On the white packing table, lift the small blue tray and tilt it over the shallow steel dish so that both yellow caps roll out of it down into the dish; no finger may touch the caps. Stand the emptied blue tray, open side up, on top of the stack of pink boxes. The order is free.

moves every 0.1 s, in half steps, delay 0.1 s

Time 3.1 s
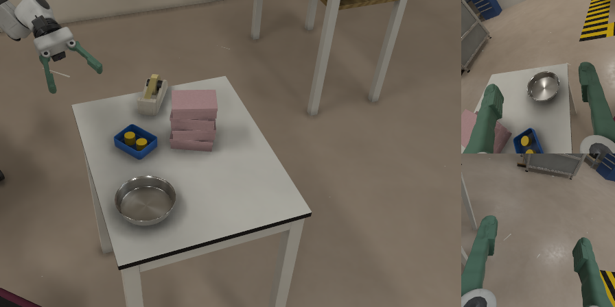C543 R403698343593537503503498400100e297675365 L425692511556536425418511444100e343639557

hold
R500504500 L500504500
R500514500e500514500 L500514500e500514500
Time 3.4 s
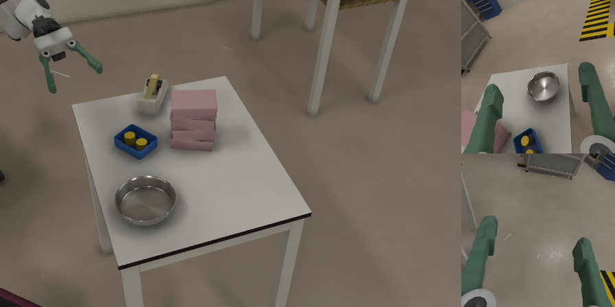C543 R403698343593537503504498400100e297675365 L425692511555536425418511444100e343639557

R500526500e499528497 L500526500e501526503
R500536500e499538497 L500536500e501536503
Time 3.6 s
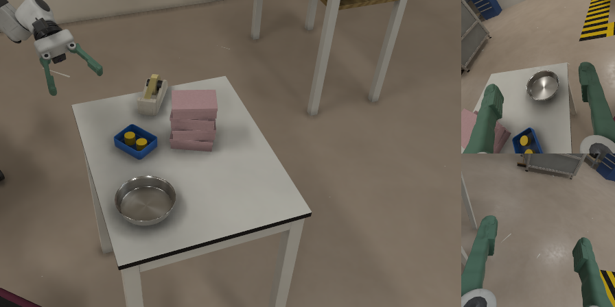C543 R403700343593537503503498400100e297677365 L425695511556536425418511444100e343641557

R500546500e502544504 L500546500e499548497
R500554500e504546509 L500552500e499556493
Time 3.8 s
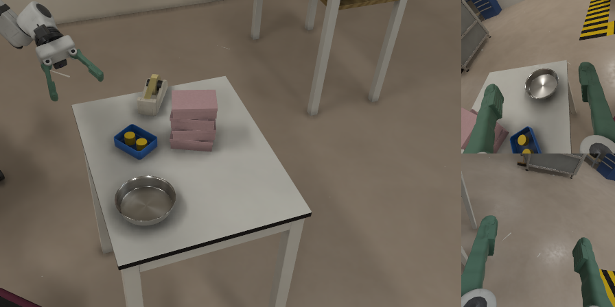C543 R403705343593537503504498400100e297681365 L425699511555536425418511444100e343645557

R500548500e502542504 L500546500e500548496
R500538500e500540500 L500540500e500540500
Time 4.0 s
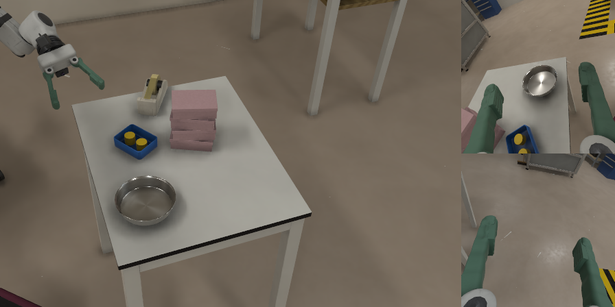C543 R403712343593537503503498400100e297688366 L425706511556536425418511444100e343654556

R500538500e499540497 L500540500e500540500
R500540500e501540498 L500540500e500540500
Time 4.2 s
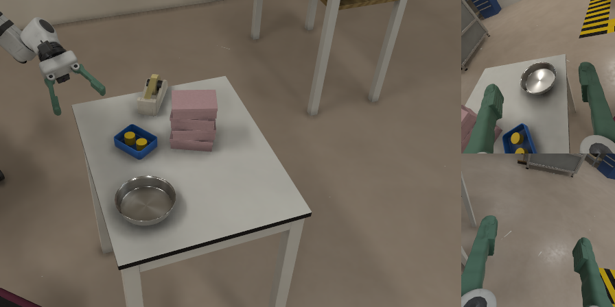C543 R403715343593537503503498400100e297690366 L425710511556536425418511444100e343656556

R500540500e500540500 L500540500e500538500
R500538500e500540500 L500538500e500538500
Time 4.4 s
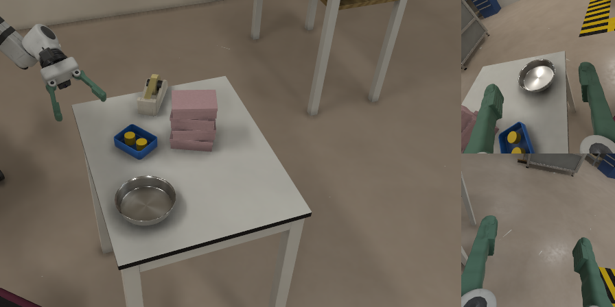C543 R403720343593537503504498400100e297695366 L425714511556536425418511444100e343661556

R500538500e499538497 L500536500e499536502
R500538500e499538497 L500538500e499536502
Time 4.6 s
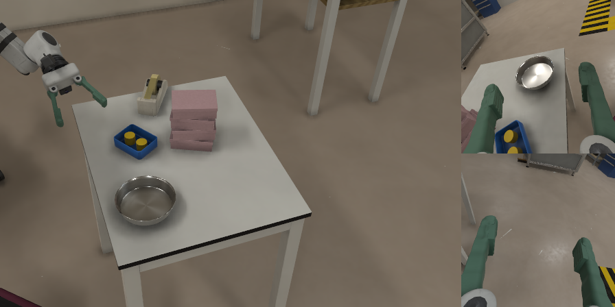C543 R403725343593537503503498400100e297702366 L425720511556536425418511444100e343667556

R500538500e499540497 L500540500e500540500
R501540498e500540500 L500540500e500540500
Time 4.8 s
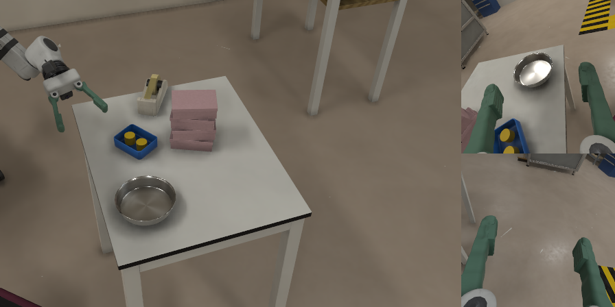C543 R403728343593537503503498400100e297704366 L425723511556536425418511444100e343669556

R499536497e499538497 L500536500e501536503
R500526500e495532493 L500526500e502524508
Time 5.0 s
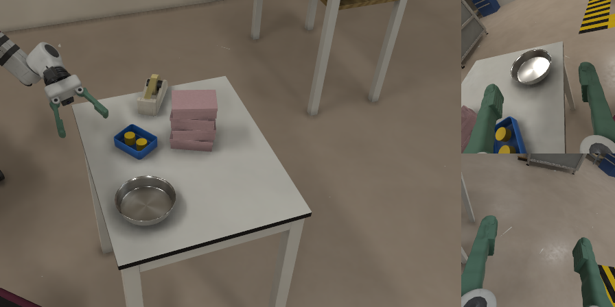C543 R403733343593537503503498400100e297708366 L425727511556536425418511444100e343674556

Re497518494 L500512500e502510505
hold
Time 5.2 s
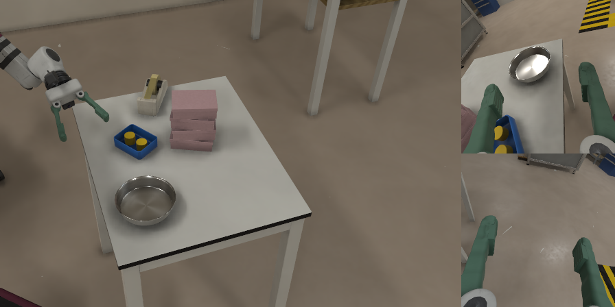C543 R403735343593537503503498400100e297712365 L425730511555536425418511444100e343677557

hold
R500502500
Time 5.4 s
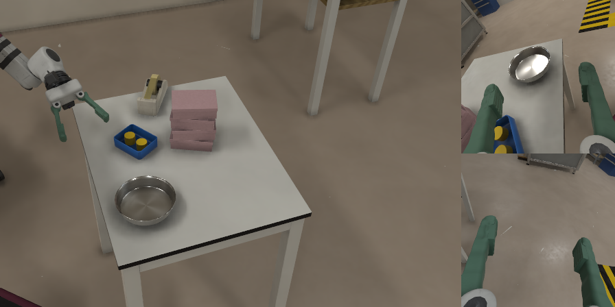C543 R403735343593537503503498400100e297713365 L425730511555536425418511444100e343677557

R500502500
hold
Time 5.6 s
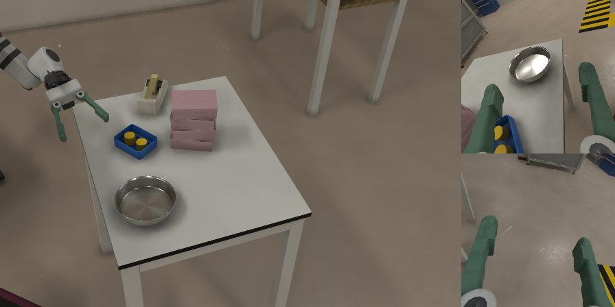C543 R403735343593537503503498400100e297713365 L425730511556536425418511444100e343677557

L513506514502496504500
L530514533506488510500
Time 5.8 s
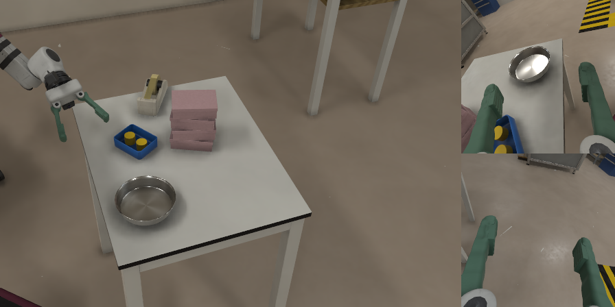C543 R403735343593537503503498400100e297713365 L425730511556537426418511444100e343677557

L549516551507484516500
L562516565511480518500
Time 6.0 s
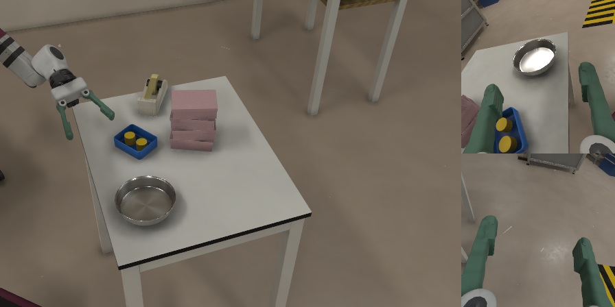C543 R403735343593537503503498400100e297713365 L431732517558543431421508439100e348675558

L565518572512478519500
L565520572511478520500
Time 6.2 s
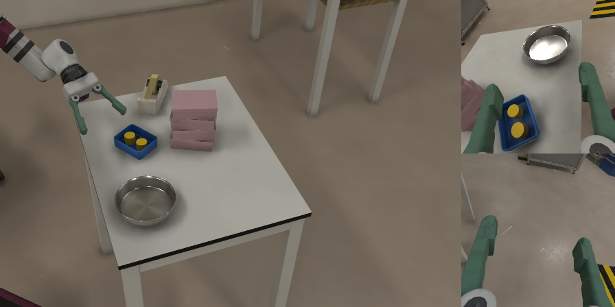C543 R403735343593537503503498400100e297713365 L438734525560550437426505433100e354674560

L559526566511476520500
L549536555511476520500
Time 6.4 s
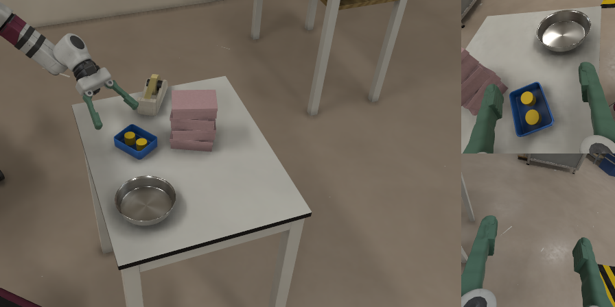C543 R403735343593537503503498400100e297713365 L443736531560556443430502429100e357674560

L533542539511478518500
L515544522510482515500
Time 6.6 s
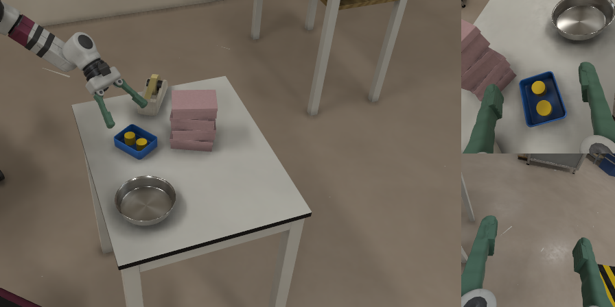C543 R403735343593537503503498400100e297713365 L449741537560564452438500422100e363678559

L503530511507490508500
L500512504
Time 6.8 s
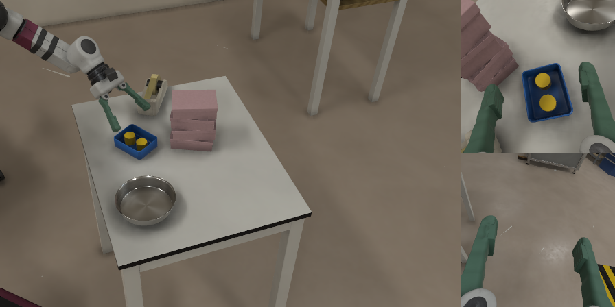C543 R403735343593537503503498400100e297713365 L450745538560567456441500419100e363680558

L499502502502500501500
hold
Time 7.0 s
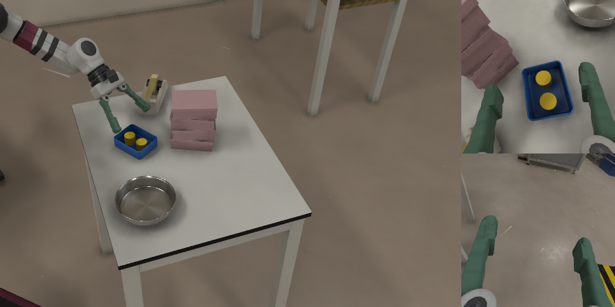C543 R403735343593537503503498400100e297713365 L449746539560567457441500419100e363681557

hold
L497518498499500497500
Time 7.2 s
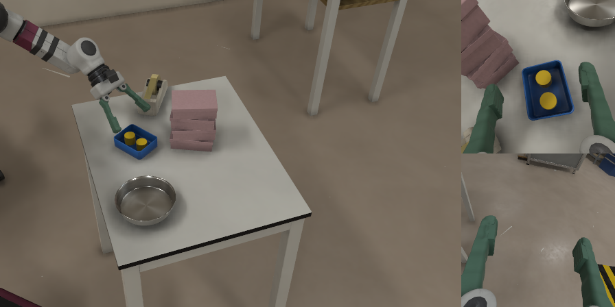C543 R403735343593537503503498400100e297713365 L449746539560567457441500419100e364680557

L494546499495498493500
L493560501493498492500
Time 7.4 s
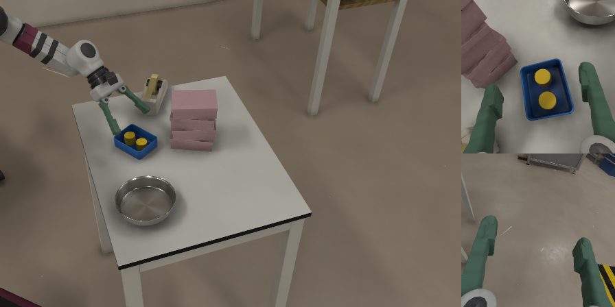C543 R403735343593537503503498400100e297713365 L449749539561566456441501419100e363682557

L494562503493500492500
L495556502494500494500
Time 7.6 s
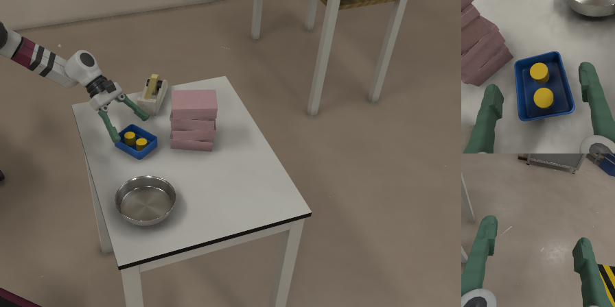C543 R403735343593537503503498400100e297713365 L448756539563562455442500419100e362690552

L496544500498500496500
L499526502499500497500
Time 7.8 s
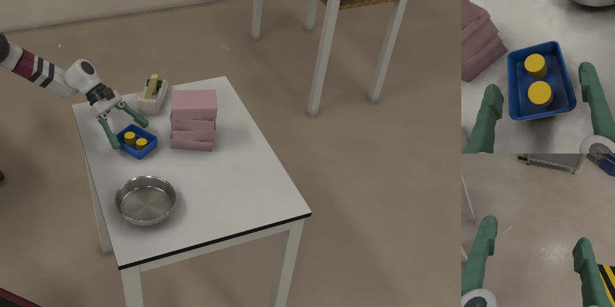C543 R403735343593537503503498400100e297713365 L448762539565560453442500419100e363696548

hold
hold
